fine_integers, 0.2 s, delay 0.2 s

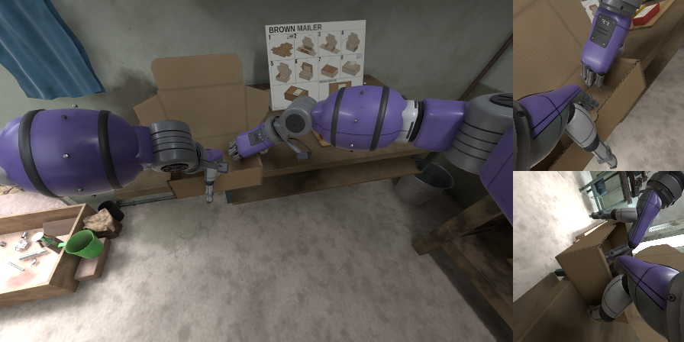R 609 -78 845, 57 -2 -82, -7 100 -7, 45, tips 16 21 124, 21 81 125, 4 79 125, -13 76 122. L 524 28 840, -5 2 -100, -94 33 6, 96, tips 15 9 124, 21 -102 126, 4 -103 125, -12 -103 122. Base. Camera 180 -15 1244, 66 -13 -74, -19 -98 0
60865,-7849,84529,-1119,25357,-602,4457,1557,2051,12373,2070,8132,12488,393,7885,12476,-1264,7627,12175,52371,2847,84019,17971,-25375,-754,9600,1478,919,12383,2128,-10187,12552,406,-10334,12498,-1246,-10301,12203,0,0,0

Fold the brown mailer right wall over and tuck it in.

61161,-8353,84165,-568,25706,-950,3413,1559,2494,12357,2073,7533,12495,395,7485,12474,-1262,7209,12176,52220,3041,82905,17783,-25121,-1292,9550,1467,935,12432,2130,-10376,12459,406,-10987,12516,-1241,-10356,12189,1,-4,0
